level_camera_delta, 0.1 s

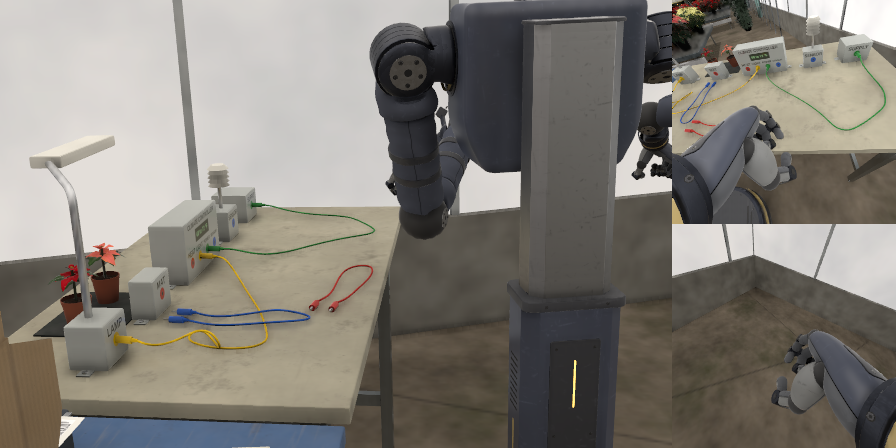R 741 439 1883, -19 90 40, 91 0 42, 13, tips 17 27 106, 17 67 108, 6 43 74, -10 40 66, -21 39 59. L 152 437 1807, -8 90 42, 98 0 20, 13, tips 17 -28 106, 17 -67 108, 7 -44 74, -10 -40 66, -21 -40 59. Base. Camera 571, -1 27 96, 100 4 0

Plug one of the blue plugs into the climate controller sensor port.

R499499499500500500501t499500500i500501500m500500500l501500499 L500500499500500500499t500500500i500499500m500500500r500500500l499500499 B500500519
